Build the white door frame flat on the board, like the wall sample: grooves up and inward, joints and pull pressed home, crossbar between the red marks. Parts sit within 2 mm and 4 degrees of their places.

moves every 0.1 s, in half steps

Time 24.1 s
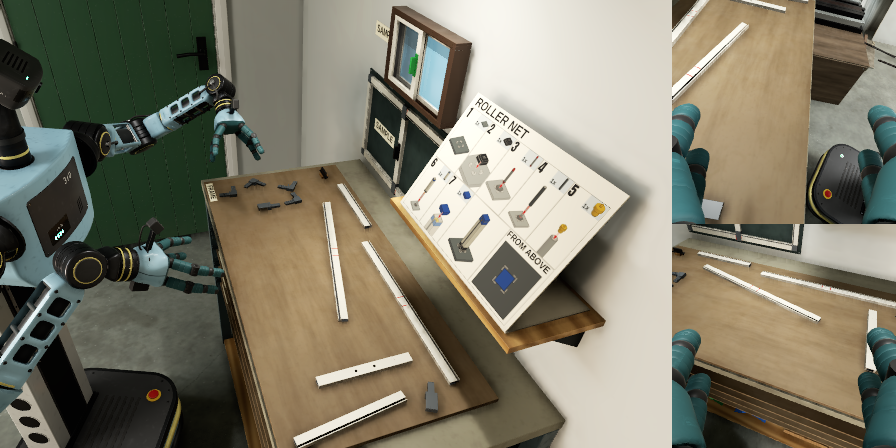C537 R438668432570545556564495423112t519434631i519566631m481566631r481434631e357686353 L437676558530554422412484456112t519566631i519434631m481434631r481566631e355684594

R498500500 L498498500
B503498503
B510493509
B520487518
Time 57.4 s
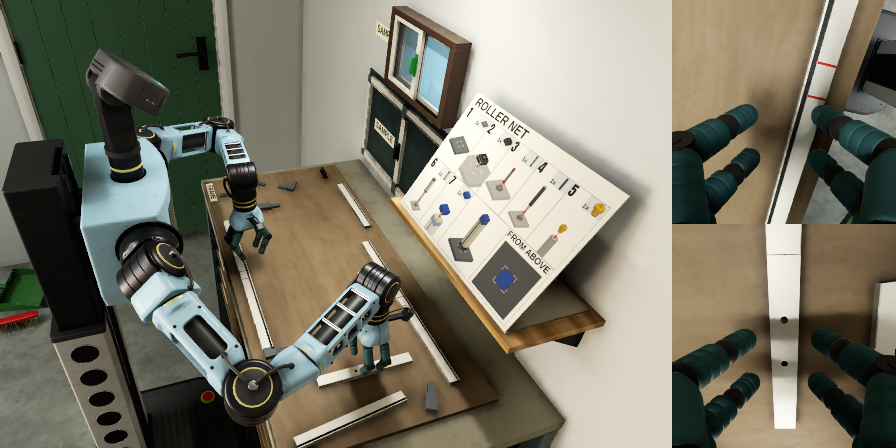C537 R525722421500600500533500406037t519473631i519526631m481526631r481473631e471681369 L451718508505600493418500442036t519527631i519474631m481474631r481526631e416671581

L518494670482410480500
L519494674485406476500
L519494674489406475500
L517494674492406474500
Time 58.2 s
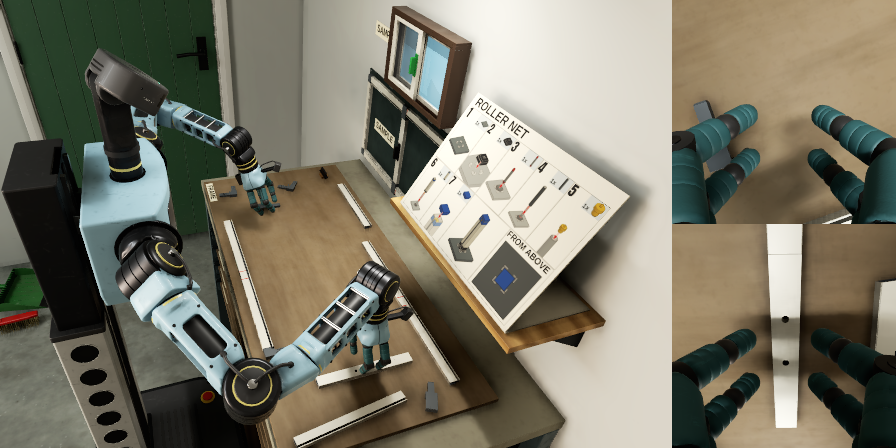C537 R525721421500600500533500406037t519473631i519526631m481526631r481473631e471681369 L458718561538592501504500400037t519527631i519474631m481474631r481526631e367658590

L512508611504438480500
L507504579505456487500
L505500544504474493500
hold
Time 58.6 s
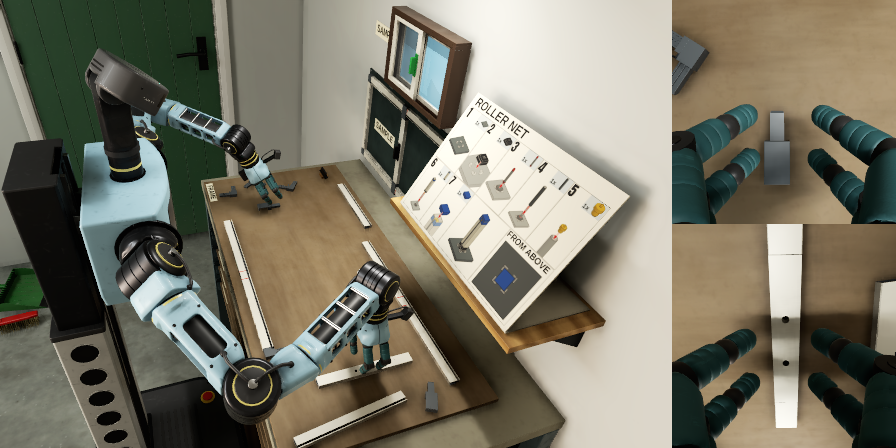C537 R525721421500600500533500406037t519473631i519526631m481526631r481473631e471681369 L459719576544589515532500405037t519527631i519474631m481474631r481526631e363656589

hold
hold
L498500500
hold
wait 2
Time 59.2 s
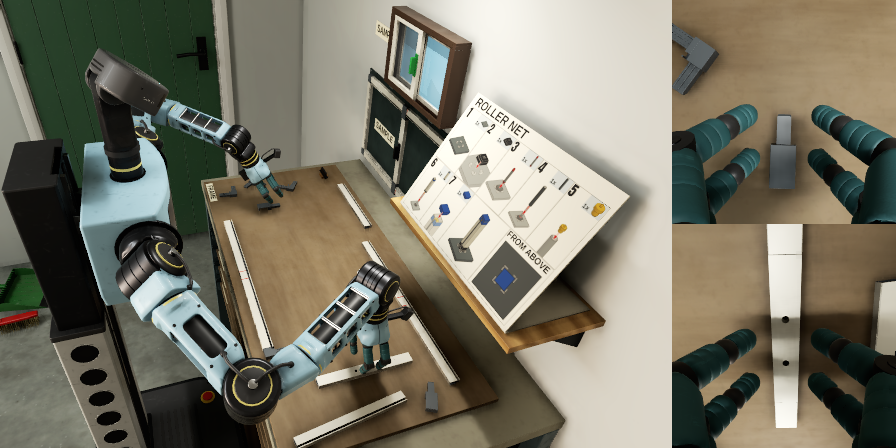C537 R525721421500600500533500406037t519473631i519526631m481526631r481473631e471681369 L459719577544588516534500406037t519527631i519474631m481474631r481526631e363656589

R498500498
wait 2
R500514498 L500512500500502500500
R500528498 L500526498
R500540498 L500540498500504500500
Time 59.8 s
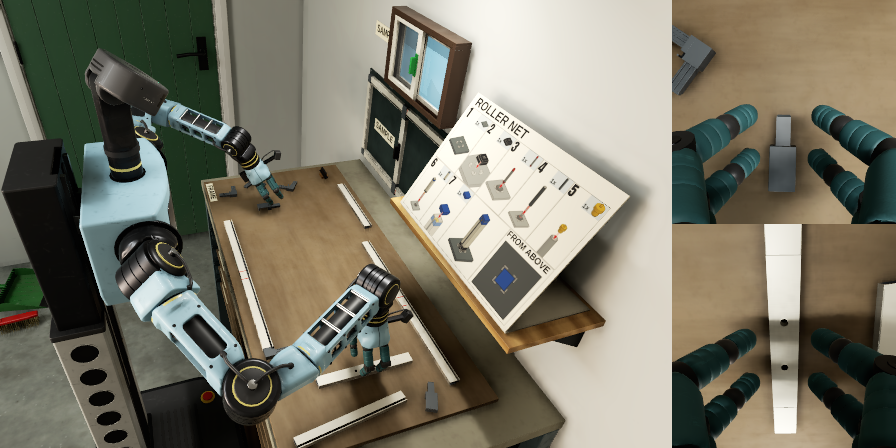C537 R526724421500600500533500406037t519473631i519526631m481526631r481473631e471681369 L460721577544588516534500406037t519527631i519474631m481474631r481526631e363657589

R500542498 L500542500
R498536498 L498538500
R498528500 L498526500
L498516498
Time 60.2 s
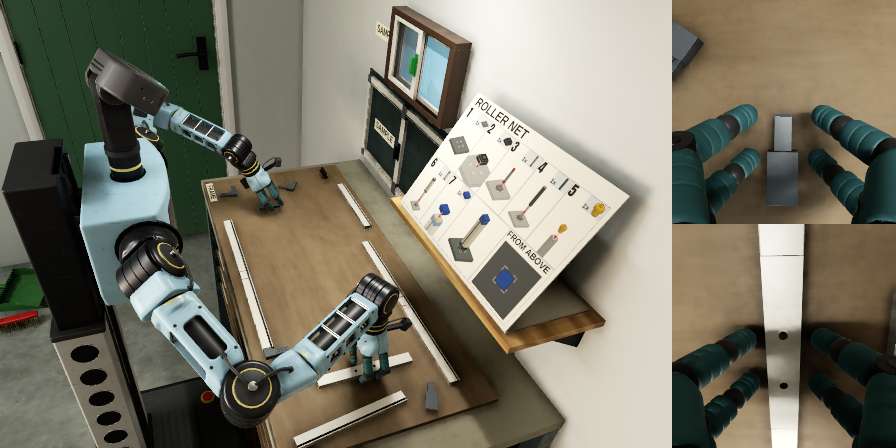C537 R526730421500600500533500406037t519473631i519526631m481526631r481473631e470682369 L460727577544588515532500405037t519527631i519474631m481474631r481526631e364658589

R498508500
hold
L498500500
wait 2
Rt500512500i500489500m500489500r500512500 Lt500489500i500512500m500512500r500488500
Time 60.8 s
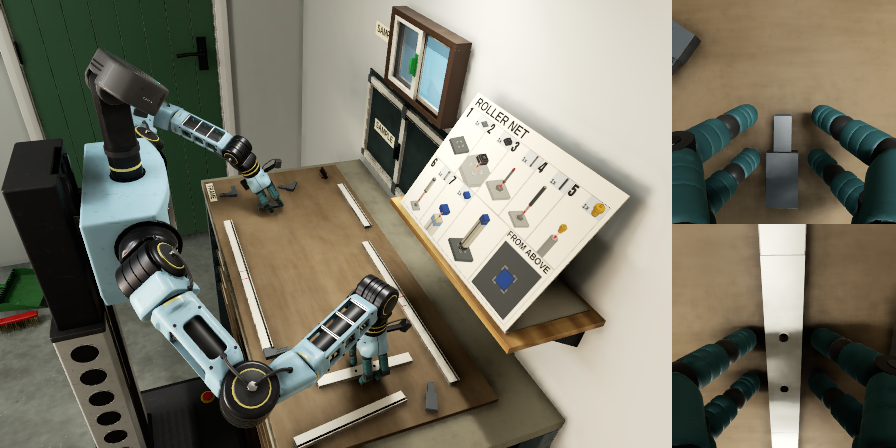C537 R526730421500600500533500406037t519473631i519526631m481526631r481473631e470683369 L460728577544588515532500405037t519527631i519474631m481474631r481526631e365658589

R497500497t500503499i500496499m500496499r500504499 L496500499
Rt500507499i500490498m500490498r500510498 Lt500492500i500508500m500508500r500492500
Rt500509497i500486496m500486496r500514496 Lt500499499i500504498m500504498r500496498
Lt500498498i500507497m500509496r500491496
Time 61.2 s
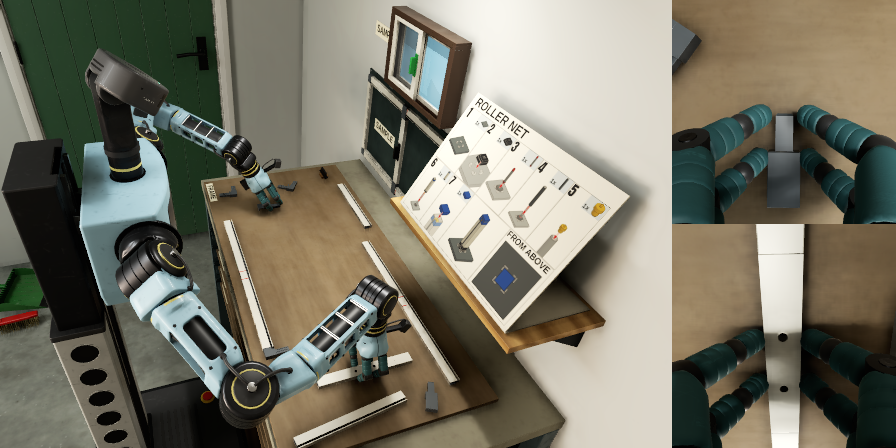C537 R526730421500600500533500406023t519480630i519519630m481519630r481481630e470683369 L460728577544588515532500405017t519517631i519484631m481481632r481519632e364658589

Lt500495498i500509496m500512495r500488495
L498498500
R498500500 Lt500497499
Rm500488496
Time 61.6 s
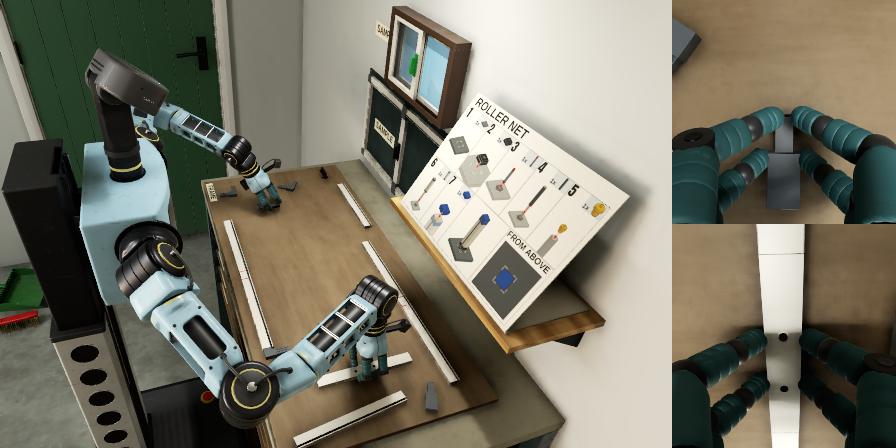C537 R525730421500600500533500406020t519481630i519518630m481518630r481482630e470683369 L460728577544588515532500405003t519512628i519493627m481482631r481518630e364658589

hold
hold
L498498498
Lt500501500
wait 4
R498498500 L498496500
R498490500e500506502 L498486500
R498476500 L498474500
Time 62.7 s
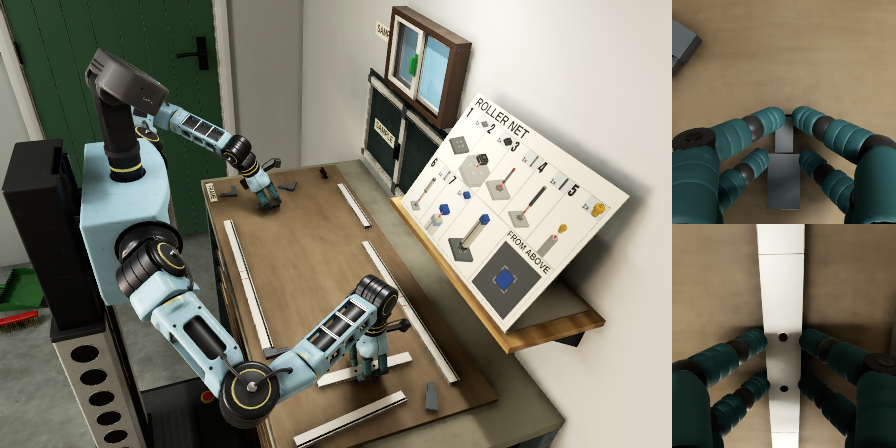C537 R526730421500600500533500406020t519481630i519518630m481518630r481482631e470683369 L460727577544588515533500405004t519513628i519493627m481482631r481518630e364658589

R498456500 L501458496500506498500
R497438503500504500500 L504448491500514498500
R492438519500512498500 L513454480500534500500
R483448539500526500500e520492519 L519468471500552500500
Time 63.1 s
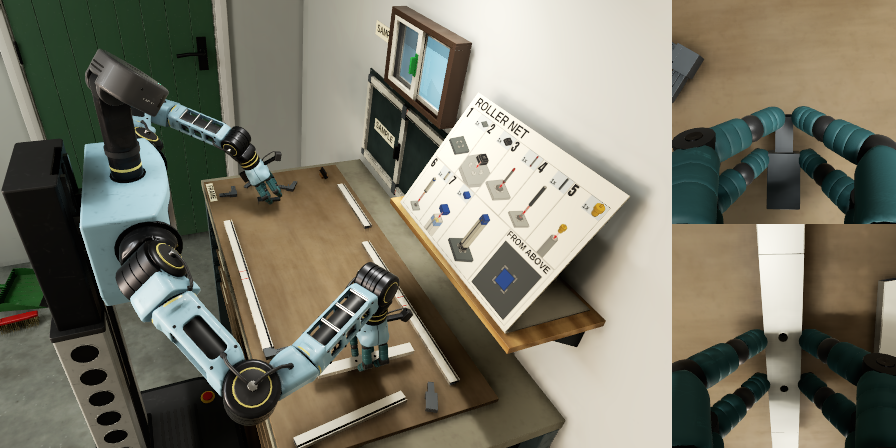C537 R525722422500600500532500405020t519481630i519518630m481518630r481482631e471682369 L460721576545588513526500404004t519513628i519493627m481482631r481518630e363657589

R473466568500544500500e527490526 L527482461500572500500
R463480592500560500500e534490538 L533492452500586500500
R455490611500572500500e539492548 L536496447500596500500
R451494620500580500500e542492559 L539498445498600498500
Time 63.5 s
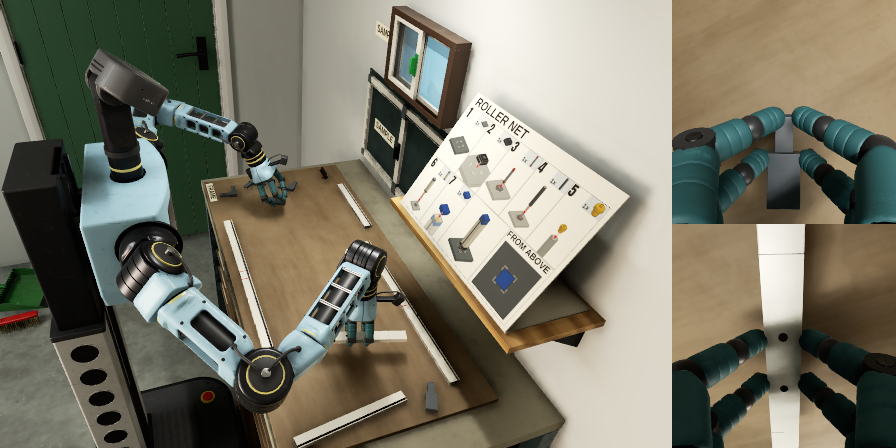C537 R520718436500600500500500400020t519481630i519518630m481518630r481482631e475680374 L466719568545589490479500402004t519513628i519493627m481482631r481518630e366658589

R450494624502584500500e545486565 L539498443498602498500
R449494626502584500500e545486574 L539498443498600498500
R448494626502584500500e544484579 L538498447500596498500
R448496626502584500500e540488587 L534498450500586498500
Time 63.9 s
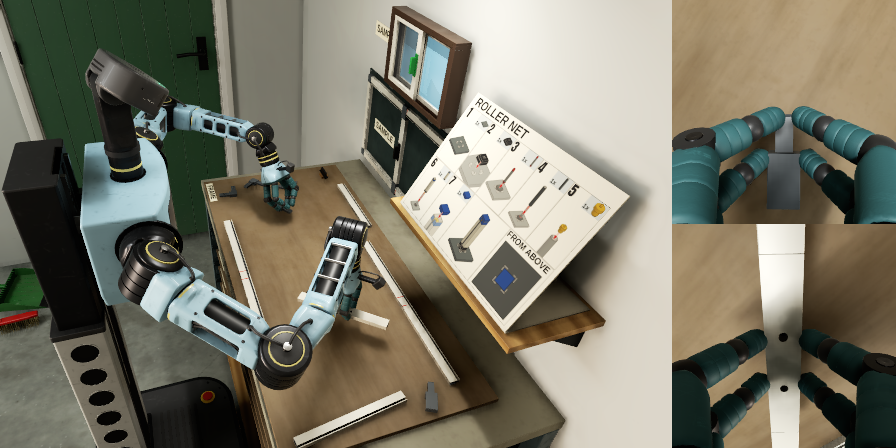C537 R512718456500600500456500410020t519481630i519518630m481518630r481482631e482679385 L472719559534588468432500426004t519513628i519493627m481482631r481518630e376663591

R448494626502584500500e537486592 L527498461500568498500
R448494626502584500500e533486600 L519498469500548500500e554512498
R448494624502584500500e528480603 L513498470500528500500
R451496618500582500500e520486605 L513498462
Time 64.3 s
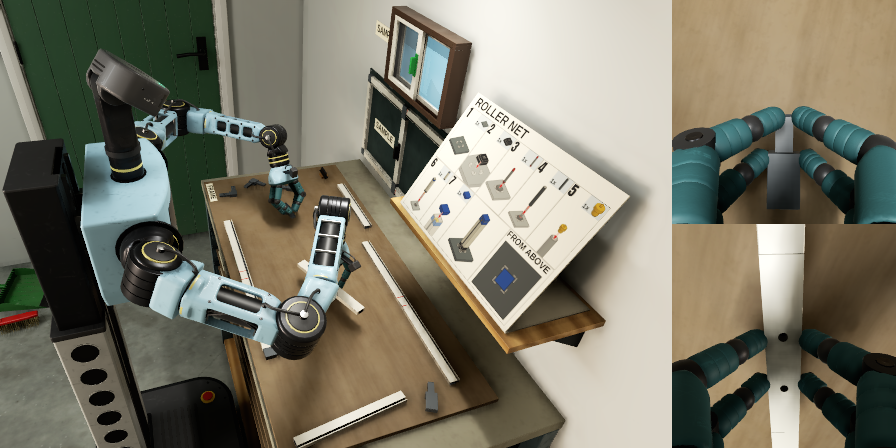C537 R504717476500600500422500438020t519481630i519518630m481518630r481482631e488676400 L475719554525588460415500447004t519513628i519493627m481482631r481518630e386666591

R457504603500570500500e510494592 L521498435
R465512582500556500500 L531498407
R478526554502538500500 L541498380
R488534528502522498500 L544498366
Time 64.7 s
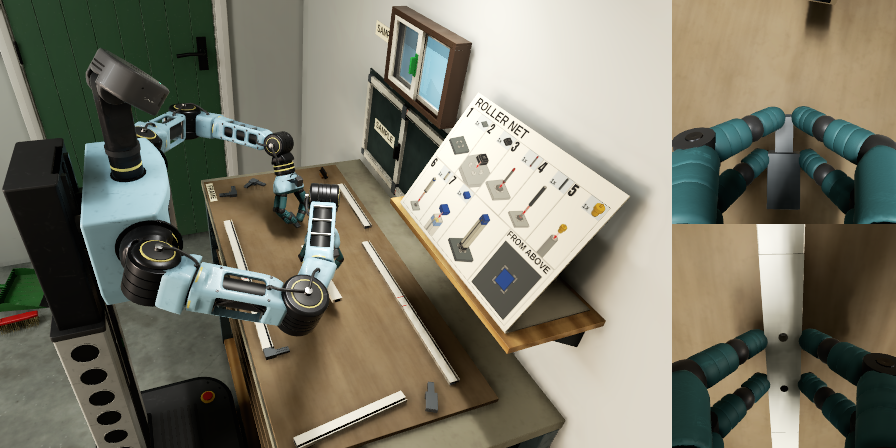C537 R499719489500600499407500464020t519481630i519518630m481518630r481482631e489676413 L480719540524588460415500448004t519513628i519493627m481482631r481518630e394668590

R493544511 L539504378
R496546501 L531510398
R496546499 L520520431
R498542498 L511530461
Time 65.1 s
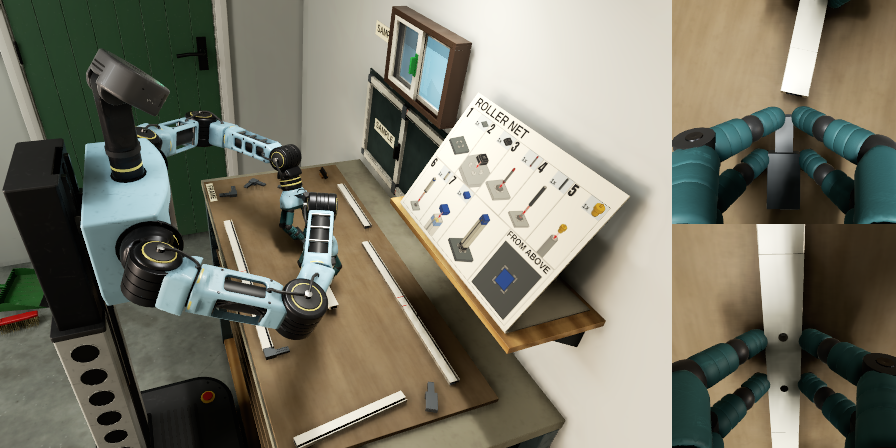C537 R498727490501600500406500466020t519481630i519518630m481518630r481482631e488679414 L486721525524588460415500448004t519513628i519493627m481482631r481518630e405671586

R498534498t500506499i500489496r500512496 L504538482
R498524498 L500540492
L498532498
L498524498
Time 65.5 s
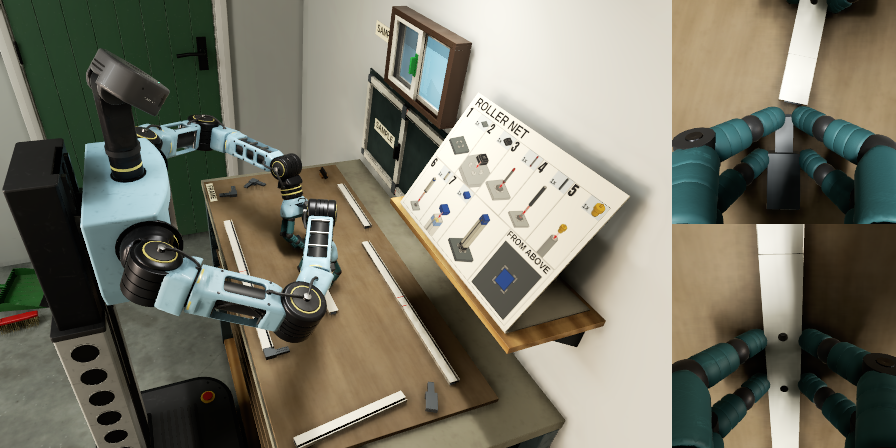C537 R498730490501600500406501466020t519481631i519518630m481518630r481482631e487681414 L486726524525588460415500448004t519513628i519493627m481482631r481518630e407674585

hold
hold
hold
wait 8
Rt500504499i500493498m500492498r500508498
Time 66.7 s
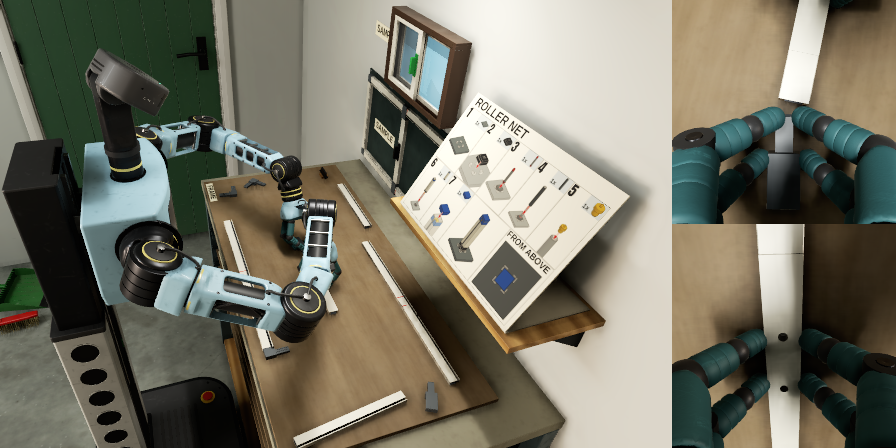C537 R498730490501600500406501466020t519481631i519518630m481518630r481482631e487681414 L486728524525588460415500448004t519513628i519493627m481482631r481518630e407675585

R498500500t500501500i500498500m500498500r500502500
Rt500498500i500502500m500502500r500498500
Rt500496500i500504500m500504500r500496500
Rt500494500i500506500m500506500r500494500
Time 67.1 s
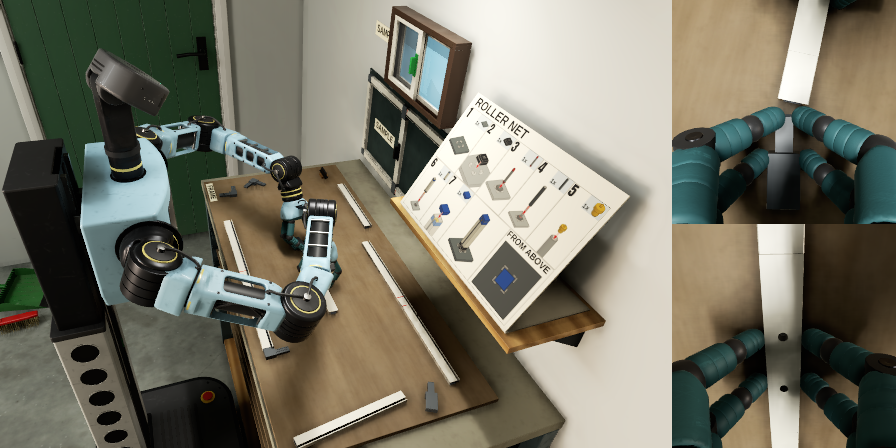C537 R498730490501600500406501466026t519479631i519520631m481520630r481479631e487681414 L486728524525588460415500448004t519513628i519493627m481482631r481518630e407675585

R498498498t500493500i500507500m500508500r500493500
R498488498t500494500i500507500m500508500r500493500
R502472492m500507500
R509448467t500499500i500501500m500502500r500499500 L500500490500496500500
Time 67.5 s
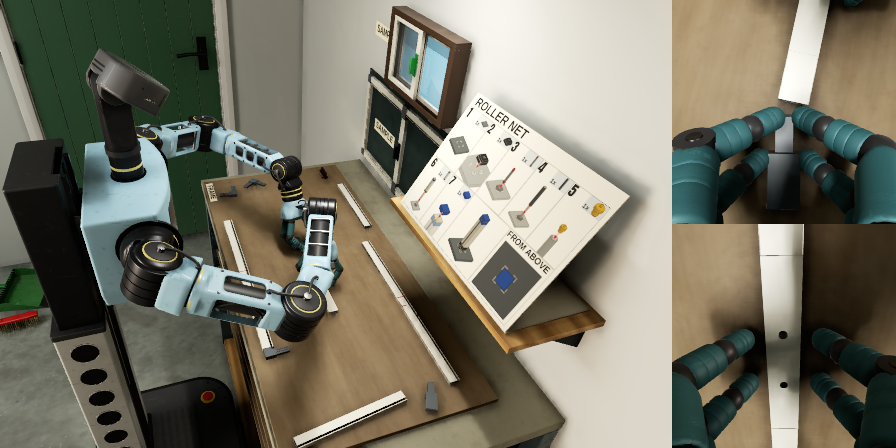C537 R498728489501600500406501466039t519472631i519527631m481529631r481472631e487680414 L486728524525588460415500447004t519513628i519493627m481482631r481518630e407675585

R519432441t500501500m500499500 L502500482500494500500
R524436419 L505500479
R527452416r500501500 L504498480
R518472436 L499498487
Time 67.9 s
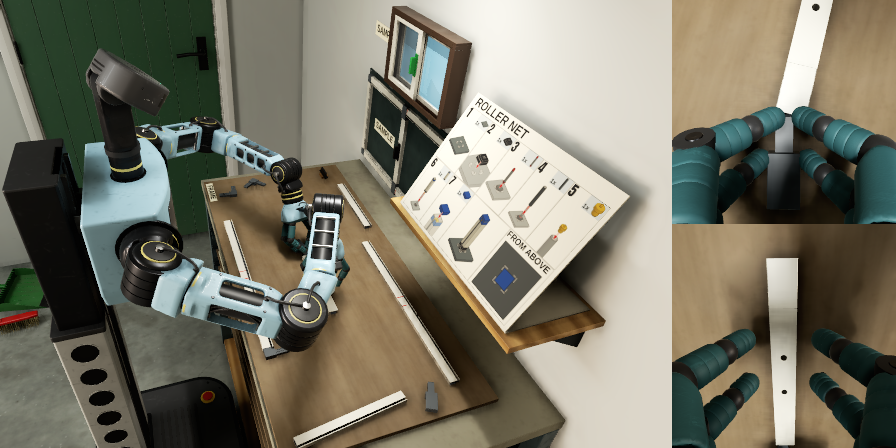C537 R502719478501600500406501466038t519473631i519527631m481527631r481473631e488676405 L487728521526588461416500445004t519513628i519493627m481482631r481518630e408675584

L492498492
L489498493
L489500495
L493500496500504500500
